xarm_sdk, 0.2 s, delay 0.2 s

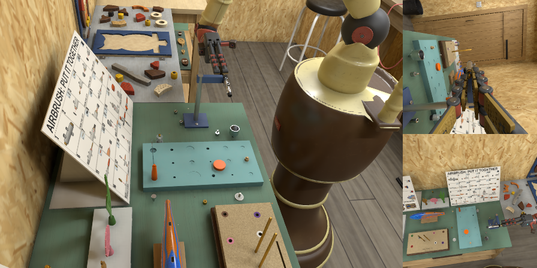R 445 0 170, -6 100 0, 7 1 100, 7. Base. Camera 634 854 713, -13 -72 -68, -99 9 10
arm.set_servo_cartesian([445.3, 0.0, 170.0, 90.2, -4.0, -176.6])
arm.set_gripper_position(43)
base.move(0.0, 0.0, 0.0)

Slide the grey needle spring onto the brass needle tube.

arm.set_servo_cartesian([446.0, 0.0, 169.6, 90.1, -4.0, -176.6])
arm.set_gripper_position(141)
